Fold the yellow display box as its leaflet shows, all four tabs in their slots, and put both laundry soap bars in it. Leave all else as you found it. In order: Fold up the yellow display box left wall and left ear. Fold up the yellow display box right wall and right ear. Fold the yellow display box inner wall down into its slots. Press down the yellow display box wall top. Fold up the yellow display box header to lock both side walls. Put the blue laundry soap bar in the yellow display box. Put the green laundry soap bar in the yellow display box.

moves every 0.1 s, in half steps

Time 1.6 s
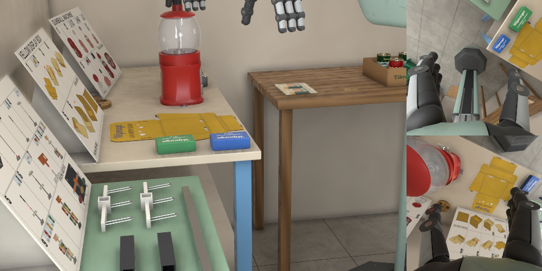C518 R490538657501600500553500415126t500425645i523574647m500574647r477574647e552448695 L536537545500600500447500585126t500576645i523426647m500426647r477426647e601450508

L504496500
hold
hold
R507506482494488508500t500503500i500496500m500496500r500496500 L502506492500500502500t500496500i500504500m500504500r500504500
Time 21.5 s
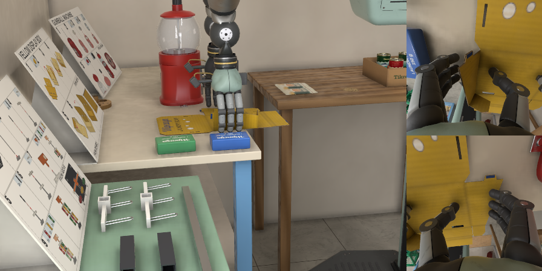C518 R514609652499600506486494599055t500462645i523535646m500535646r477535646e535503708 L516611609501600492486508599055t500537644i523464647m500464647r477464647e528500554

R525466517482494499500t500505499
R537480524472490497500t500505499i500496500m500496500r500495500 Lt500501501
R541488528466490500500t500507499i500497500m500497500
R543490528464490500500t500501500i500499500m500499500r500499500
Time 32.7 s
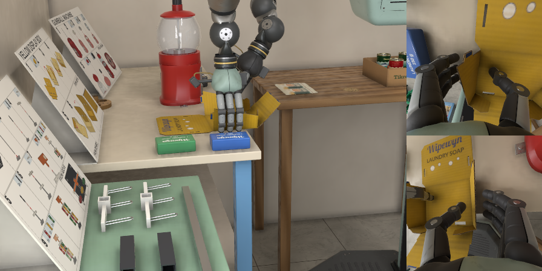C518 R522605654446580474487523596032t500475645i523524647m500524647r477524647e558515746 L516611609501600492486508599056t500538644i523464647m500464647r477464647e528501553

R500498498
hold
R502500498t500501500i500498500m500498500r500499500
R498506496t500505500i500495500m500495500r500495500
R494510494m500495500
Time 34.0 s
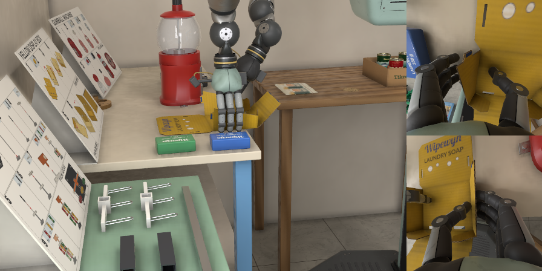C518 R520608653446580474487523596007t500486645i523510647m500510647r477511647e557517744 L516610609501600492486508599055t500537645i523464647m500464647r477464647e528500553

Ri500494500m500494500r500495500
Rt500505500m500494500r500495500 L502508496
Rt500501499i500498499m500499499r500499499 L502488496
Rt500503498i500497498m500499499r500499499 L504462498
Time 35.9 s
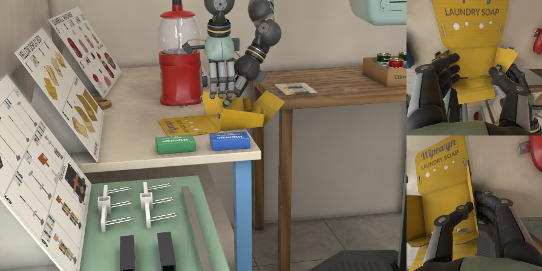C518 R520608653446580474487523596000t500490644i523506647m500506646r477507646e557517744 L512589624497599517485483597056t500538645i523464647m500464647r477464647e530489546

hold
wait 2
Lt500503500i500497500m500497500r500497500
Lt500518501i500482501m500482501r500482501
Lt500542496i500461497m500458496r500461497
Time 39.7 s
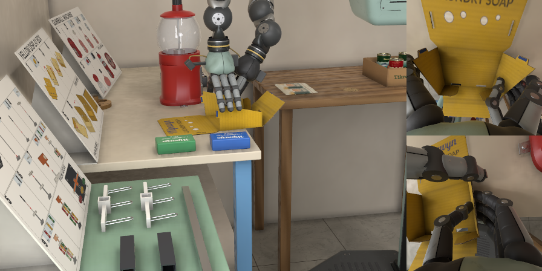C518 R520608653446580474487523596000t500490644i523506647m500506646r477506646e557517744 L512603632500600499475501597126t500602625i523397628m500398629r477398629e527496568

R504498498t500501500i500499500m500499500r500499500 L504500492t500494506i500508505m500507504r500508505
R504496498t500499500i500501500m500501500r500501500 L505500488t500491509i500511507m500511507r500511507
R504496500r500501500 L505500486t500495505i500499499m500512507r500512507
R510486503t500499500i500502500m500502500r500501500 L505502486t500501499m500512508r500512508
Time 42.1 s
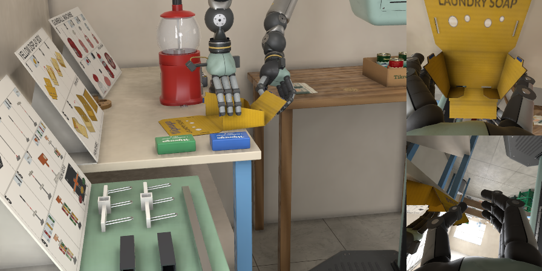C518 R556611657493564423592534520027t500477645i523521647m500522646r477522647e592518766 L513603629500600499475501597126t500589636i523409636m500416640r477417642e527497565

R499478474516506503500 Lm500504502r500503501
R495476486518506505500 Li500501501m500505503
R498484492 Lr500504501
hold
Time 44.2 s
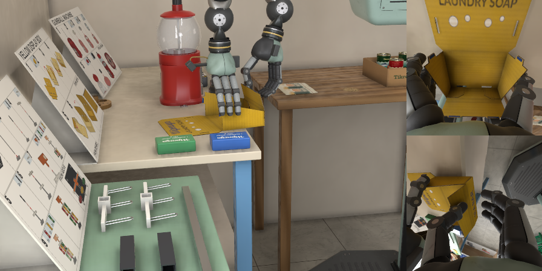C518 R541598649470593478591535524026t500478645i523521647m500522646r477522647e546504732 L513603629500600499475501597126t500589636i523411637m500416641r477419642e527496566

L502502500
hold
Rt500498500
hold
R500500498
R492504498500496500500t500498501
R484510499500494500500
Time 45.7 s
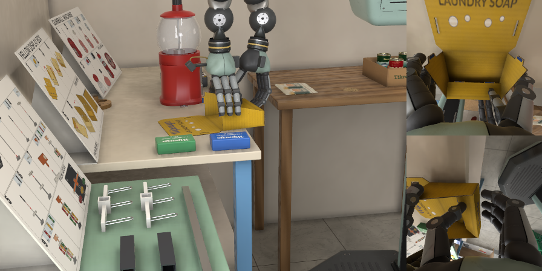C518 R534607647481596480593524528028t500475645i523521647m500522646r477522647e545507730 L513603629500600499475501597126t500589636i523411637m500416640r477419642e527496566

R504516500
R504508500502500494500
Rt500501500
R506502500t500502500
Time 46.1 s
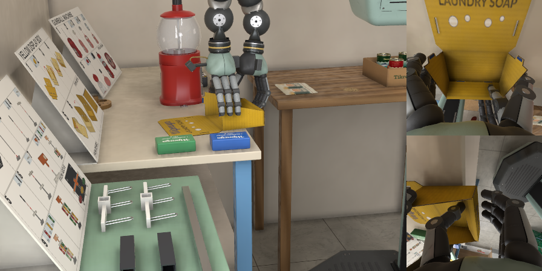C518 R534609647487597482594518528030t500474646i523521647m500522646r477522647e544508728 L513603629500600499475501597126t500589636i523411637m500416640r477419642e527496566

Rt500503500
hold
Rt500504500
Rt500504499
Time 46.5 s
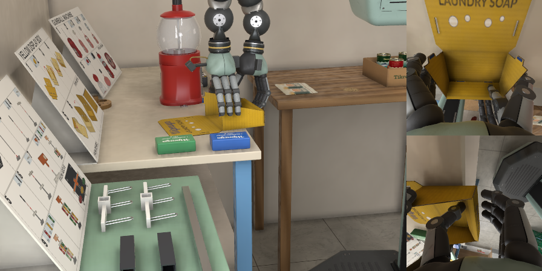C518 R534609647487597482594518528029t500474646i523521647m500522646r477522647e544508728 L513603629500600499475501597126t500589636i523411637m500416640r477419642e527496566

Rt500504499
Rt500504499
Rt500503499i500498500m500499500r500498500
R508498502t500502499i500495500m500496500r500495500
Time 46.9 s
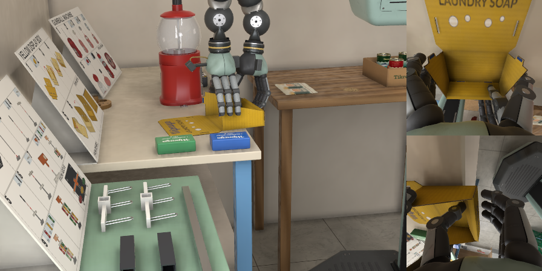C518 R534609647487597482594518528028t500475645i523521647m500522646r477522647e544508728 L513603629500600499475501597126t500589636i523411637m500416640r477419642e527496566

R508496502r500495500
R508496502t500502500i500495500m500496501r500494500
R508496500t500502500i500495500m500496501r500494500
Rt500502499i500495500m500495500r500494500
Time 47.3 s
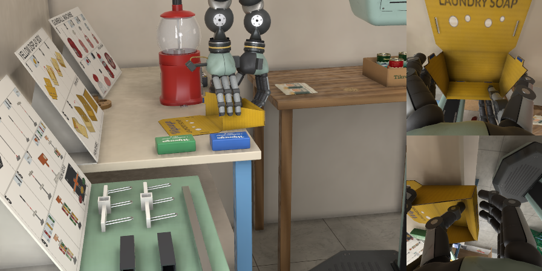C518 R535608648487597482594518528026t500473646i523516647m500517647r477515647e544508728 L513603629500600499475501597126t500589636i523411637m500416641r477419642e527496566

Ri500495500m500494500r500494500
R504500500i500495500m500494500r500494500
R504502500t500502499i500495500m500494500r500494500
Ri500495500m500494500r500494500
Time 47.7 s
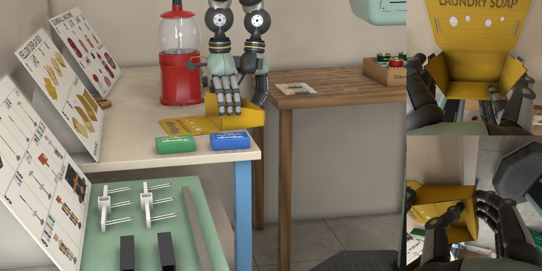C518 R535608648487598482594517528021t500472645i523510647m500511647r477509647e544508728 L513603629500600499475501597126t500589636i523411637m500416641r477419642e527496566

R504502500502500498500i500500499m500494500r500500499
Rt500504499i500499499m500499499r500498499
R500502498500500498500t500510497i500497498m500498498r500496498
Rt500515496i500494498m500496497r500493498
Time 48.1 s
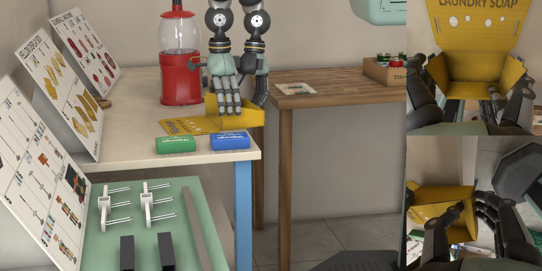C518 R535609648489598482595516528019t500472645i523509646m500509647r477508647e544508728 L513603629500600499475501597126t500589636i523411637m500416641r477419642e527496566

Rt500515495i500493497m500494497r500493497
Rt500513496
Ri500493498m500494498r500493497 Lt500498501m500502501
L502500498t500499500m500501500r500501500
L502498498t500501500m500499500r500499500
L500496500t500501499i500499499m500499499r500499499
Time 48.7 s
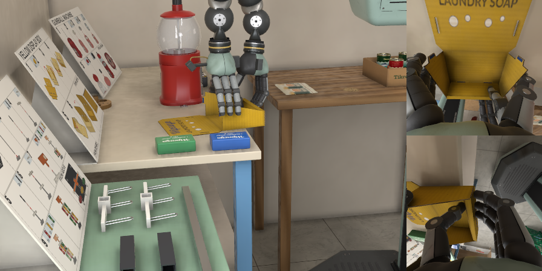C518 R535609648489598482595516528014t500475644i523507646m500507646r477507646e544508728 L513603629500600499475501597126t500590636i523411637m500415640r477418642e527496566

L502492500t500501499i500498499m500499499r500499499
L502484500t500501499i500497499m500499499r500499499
L502472498t500503498i500496498m500497498r500496498
L502456498t500507494i500492495m500490494r500489493
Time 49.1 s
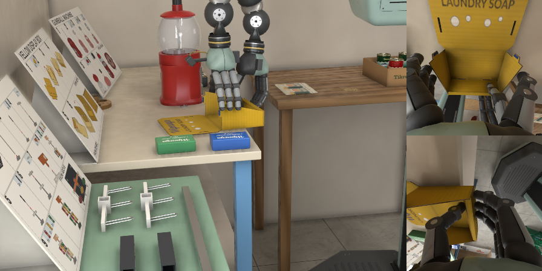C518 R535609648489598482595516528014t500475644i523507646m500507646r477506646e544508728 L513599629500600499475500597126t500592634i523408635m500414639r477416640e527494565

L502450498t500505496r500488492
L502466498i500496497
L502488500i500499500
L502498500t500501499i500501501
Lm500499499
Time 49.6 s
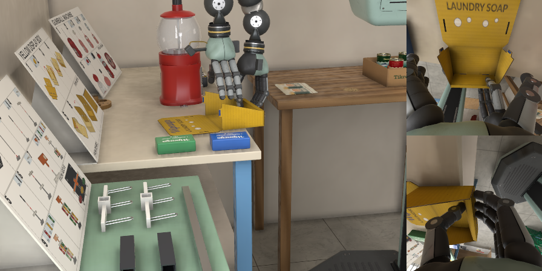C518 R535609648489598482595516528014t500475644i523507646m500507646r477506646e544508728 L513593629500600500475500597126t500596631i523403632m500405634r477406633e528490564

L502498498500502500500t500498502m500501500r500502501
L499494488502504500500t500494505i500505503m500505503r500506504
L499490476502504502500t500491507i500508505m500508505r500509506
L499488472502504502500t500489508i500511507m500510507r500511508
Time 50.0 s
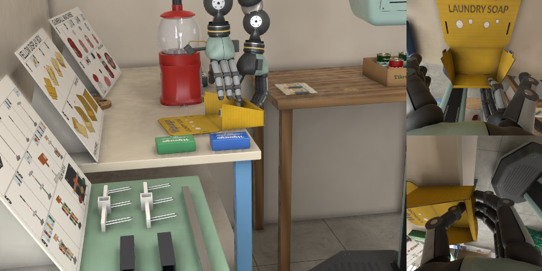C518 R535609648489598482595516528014t500475644i523507646m500507646r477506646e544508728 L513592627500600500477500597126t500592634i523407635m500409636r477410636e528489561

L499488472502506500500t500488509i500510507m500511508r500512508
R492498494500504500500 L497488472502506500500t500488508i500510507m500512508r500512508e505486476
R482498491500506500500 L497488472502506500500t500488507i500510507m500512507r500512506
R477498489500508500500 L499488472502506500500t500487504i500511505m500512504r500512503
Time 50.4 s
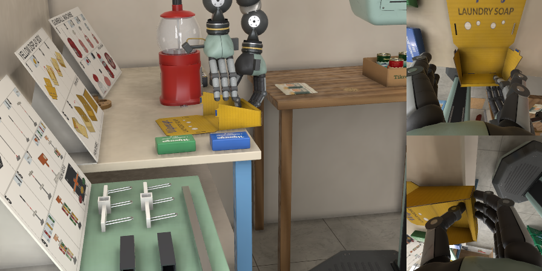C518 R533609647489598482595516526014t500475644i523507646m500507646r477506646e543508727 L512589621499600502482498598126t500580643i523419643m500422644r477423645e529486555

R477500489500508500500 L503490472502506500500t500488502i500512503m500512502r500512501
R477498487500508500500i500493497m500495498r500494498 L507490472t500492501i500512502m500511501r500510500
R477498489500510502500 L509492474502504502500t500499500i500511501m500510500r500510500
R477500489500508502500 L513496477i500510500m500510500r500510500
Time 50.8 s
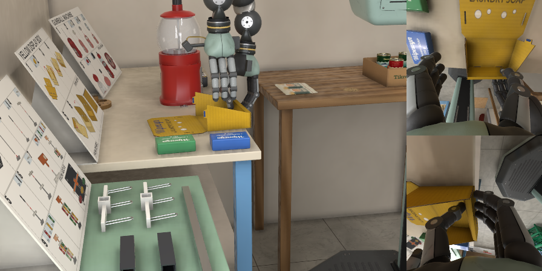C518 R528609645487598483597516520014t500475644i523507646m500507646r477507646e542508724 L512588615499600503485496599115t500569645i523433647m500436647r477437647e531485548

R477498489500508500500 L517498477502504500500t500499500i500511500m500510500r500511500
R477498489500508500500 L521502479t500494500i500511500m500511500r500511500
R480498491500508500500 L523504483502502500500t500491500i500511500m500511500r500511500
R488498495 L525506485t500489499i500511500m500512500r500512500
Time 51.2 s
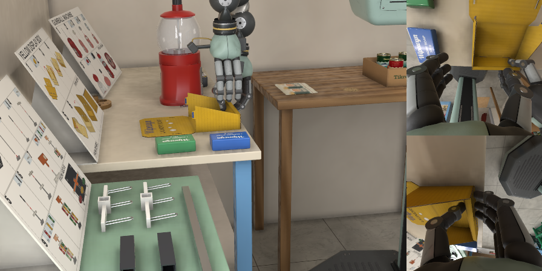C518 R522609642487598484598515514014t500475644i523507646m500507646r477506647e540508721 L516588610499600505487495599099t500566646i523446647m500449647r477450647e532485542

L525506485502500500500t500489499i500512500m500512500r500512500
L523508487t500489499i500512500m500512500r500510500
L523510489502500500500t500489500i500511500m500505500r500505500
L518512491t500489500i500505500m500505500r500504500
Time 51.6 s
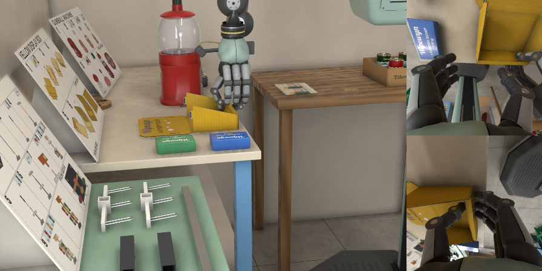C518 R522609642487598484598515513014t500475644i523507646m500507646r477506647e540508720 L521590607499600506487494599075t500554645i523460647m500461647r477462647e533487538

L514516493t500488500i500504500
L508520498t500488500
L504520500t500500499i500501500m500501500
L504510500t500492499i500506499m500506499r500505499
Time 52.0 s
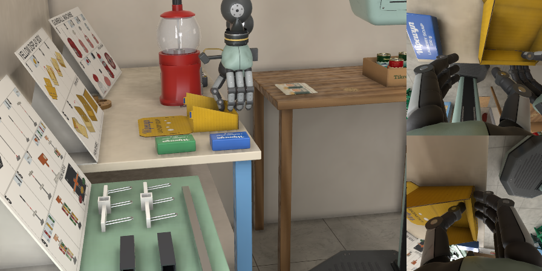C518 R522609642487598484598515513014t500475644i523507646m500507646r477506647e540508720 L523595607499600507487493599062t500543645i523463647m500464647r477464647e533490537

L504502500t500499500i500501500m500501500r500501500
Ri500492496m500496498 Lt500495500r500499500
Lt500494500i500501500m500501500r500501500
Lt500497500i500499500m500498500r500499500
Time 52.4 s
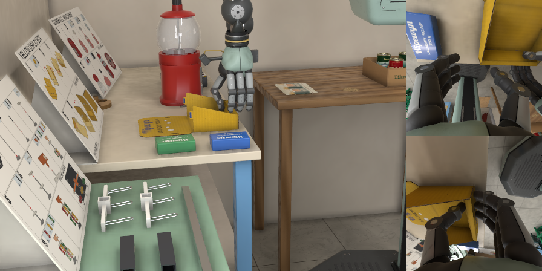C518 R522609642487598484598515513014t500475644i523507646m500507646r477506647e540508720 L523595607499600507487493599057t500540645i523465647m500465647r477465646e533490537

Lr500499500
Lm500498500
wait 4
R502500502 L502498502
hold
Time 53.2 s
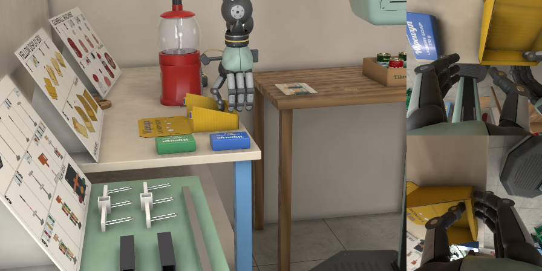C518 R522609642487598484598515513014t500475644i523507646m500507646r477506646e540508721 L523595607499600507487493599056t500538645i523465646m500464647r477464646e533490537

hold
hold
R504500500498500508500t500515495i500490495m500494498r500492496
R506500500499500516500t500516495r500491496
R506500500497502522500t500517494
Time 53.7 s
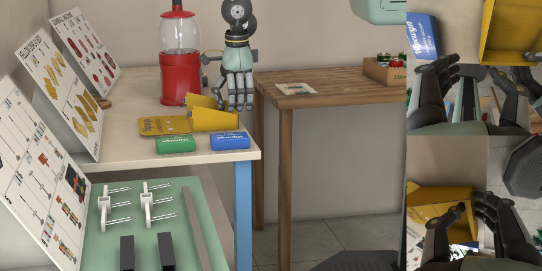C518 R522609642481597484597521513013t500475644i523506645m500507646r477506646e541509722 L523595607499600506487493599056t500538645i523465646m500464647r477464646e533490537

R504500500497502522500m500494498e503504510
R506500502497500522500
R504500502497500522500
R504500500499500514500
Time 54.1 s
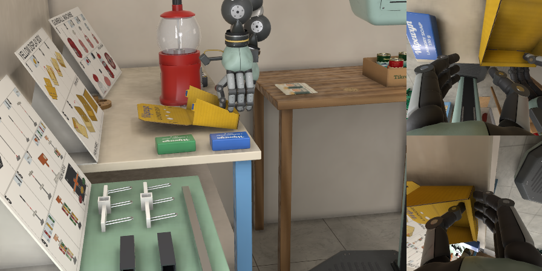C518 R523609642465592481592537512013t500476644i523506645m500506646r477506646e542511724 L523595607499600507487493599056t500538645i523464646m500464647r477464646e533490537

hold
hold
Rt500515495i500490496m500494498r500491497
hold
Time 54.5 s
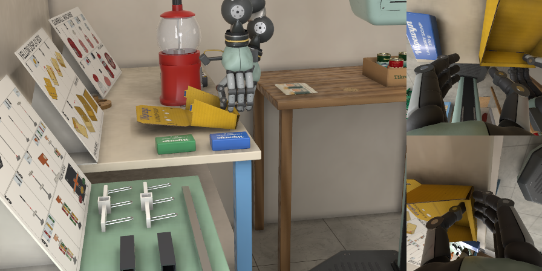C518 R523609642463591481591539512010t500478644i523505645m500506646r477505646e542511724 L523595607499600506487493599056t500538645i523465646m500464647r477464646e533490537

hold
L474506501488500499500
L446514505476500497500
L446524509478500497500
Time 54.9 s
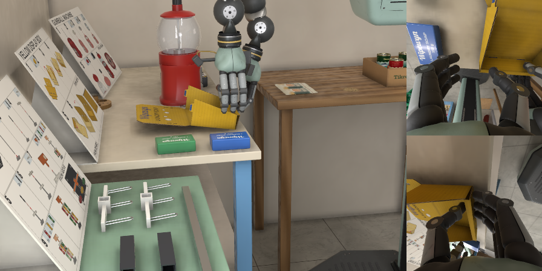C518 R523609642463591481591539512010t500477644i523505645m500505646r477505646e542511724 L517597607501600498487502599056t500538645i523464646m500464647r477464646e530490546

L458534506484500499500
L474542499
L484546497e493524526
L494538496e497520512
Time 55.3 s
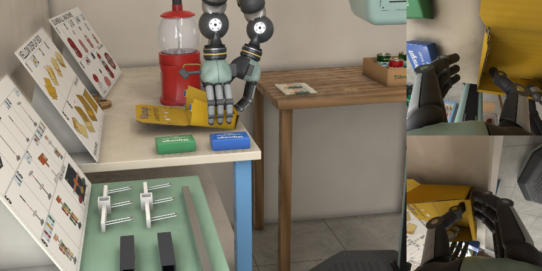C518 R523609642464591481591539512010t500477644i523505645m500505646r477504646e542511724 L510606607502600490487510599056t500538645i523464646m500464647r477464646e528495555

L500526498
L502520498
L500514498
Rt500517494m500496498r500494497
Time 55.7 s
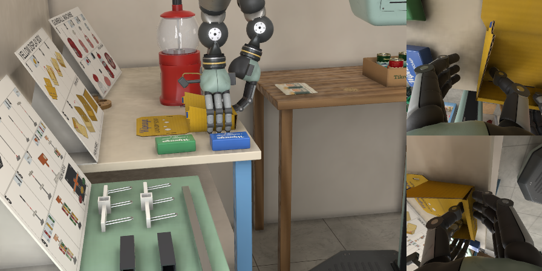C518 R523609642464591481591539512010t500476645i523505645m500504646r477503646e542511723 L509610607501600491488509599056t500538644i523464646m500464647r477464646e528497556

L502506498t500500501
hold
hold
R494496498503504490500t500509497i500496498m500498499r500498499
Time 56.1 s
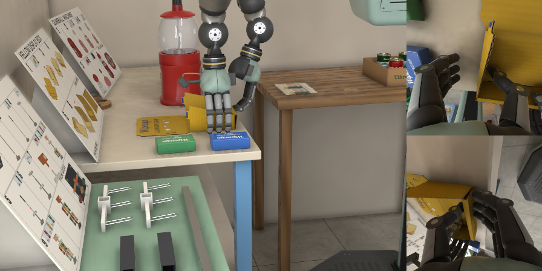C518 R523610642464591481592539512010t500476645i523505645m500504645r477503646e542511723 L509610607501600492488508599055t500537645i523464646m500464647r477464646e528498555

R486494497507508478500t500499500i500499500m500499500r500500501
R486498497507506474500i500501500m500501500r500500499
R488500497507504472500r500500499
R490504499508502470500t500499500i500502500m500501500
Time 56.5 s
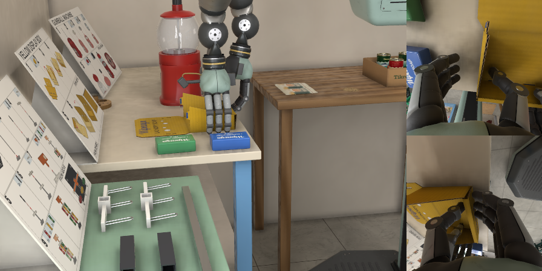C518 R521609642481597487598520509014t500474645i523505645m500506646r477506646e539509718 L509610607501600492487508599055t500537645i523464646m500464647r477464646e528498555

R492506498508500468500t500499500m500501500r500499500 Lt500502501
R492508498508500468500
R494508498506500470500m500500499r500497499
R498504498505502482500
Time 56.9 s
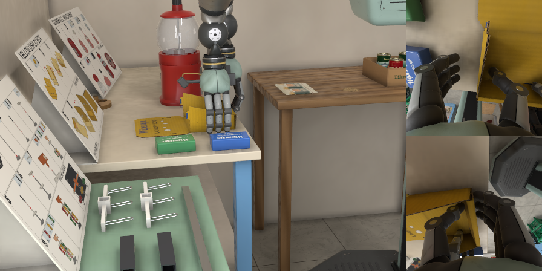C518 R519611642505600493599496510017t500473645i523507645m500508646r477508647e536509711 L509610607501600492487508599055t500537645i523464646m500464647r477464646e528498555

Rm500499499r500495498
R500502500500500500500 Lt500503500
Rr500494498
Rt500502499m500498499r500494497
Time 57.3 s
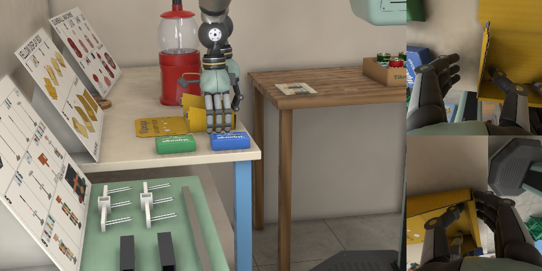C518 R519611642507600494599493510018t500472645i523507645m500508646r477508647e536509709 L509610607501600492487508599055t500537645i523464646m500464647r477464646e528498555

Rt500501500i500501502m500501501r500497499 Lt500503501
R502500500500500502500i500498502m500502501r500499500
R504498500500500504500i500497501 Lt500503501
R506498500500500506500t500503499i500499499m500499500r500498499
R506498500498500508500t500509498i500498498m500496499r500495498
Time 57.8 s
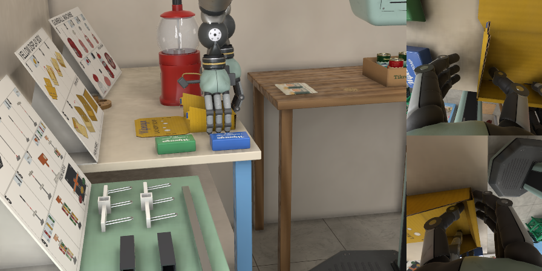C518 R520611642505600494599496510020t500472645i523506647m500509646r477508647e536509710 L509610607501600492487508599055t500537645i523464646m500464647r477464646e528498555

R506498500499500510500t500515496i500496497m500493498r500492497
R506498500498502508500t500515495i500495497m500494497r500492496 Lt500504501
R506498500498502506500t500514495i500493497m500494497r500490496e500492502
R504496500500500506500m500494497e500490502
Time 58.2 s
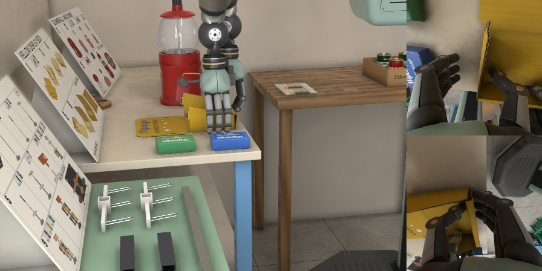C518 R521611642499600493600502509010t500477644i523504645m500505645r477506646e537508712 L509610607501600492487508599055t500537645i523464646m500464647r477464646e528498555

R502496500
Rt500508498i500495499m500495499r500491497
Rt500508498m500495499
hold
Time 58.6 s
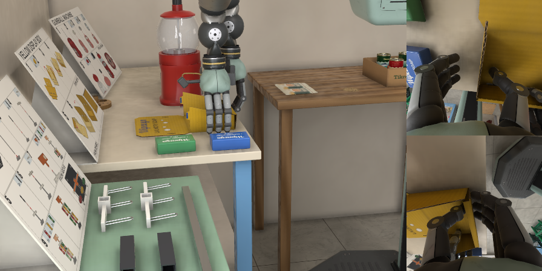C518 R521611642497600493599503510004t500481643i523502645m500503645r477504646e537508712 L509610607501600492487508599056t500538645i523464646m500464647r477464646e528497555

Rt500509497i500495498m500494498r500491496
Rt500510497i500494498
L506502500
R500498500i500495498r500491496 L508484502500500500500
R500500500 L512460503504500500500
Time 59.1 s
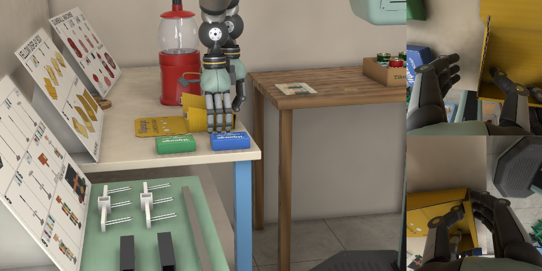C518 R521611642497600493599504510004t500481644i523501645m500502645r477502646e537507712 L510609607501600492487508599058t500540646i523464646m500464647r477464646e528497554

L518436503510500501500t500499500
L528428503514500503500
L544446502518500503500t500497499
L554470501516498501500
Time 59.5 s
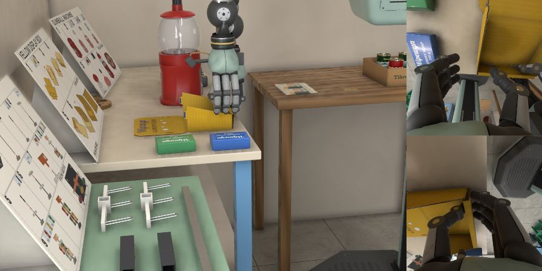C518 R521611642497600493599504510004t500481644i523501645m500502645r477502646e537508712 L516596608499600502487497599057t500539645i523464646m500464647r477464646e531490543

L538488500510500499500
hold
hold
L502500502
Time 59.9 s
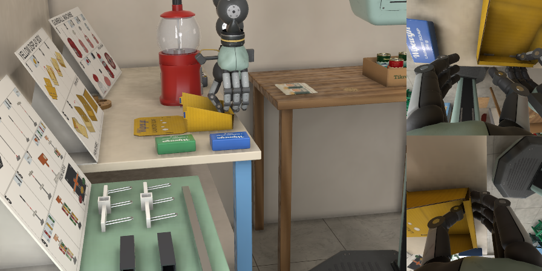C518 R521611642497600493599504510004t500481644i523501645m500502645r477502646e537508712 L520595608499600507487493599056t500537645i523464646m500464647r477464646e532490539

hold
hold
hold
Rm500496498r500493497 L502518496500502500500
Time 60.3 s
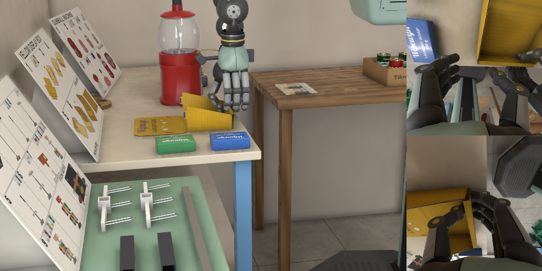C518 R521611642497600493599504510004t500481644i523501645m500502645r477502646e537508712 L520595608499600507487493599055t500537645i523464646m500464647r477464646e532490539

L502534492500504500500
L502530494
L502518498
L502514498
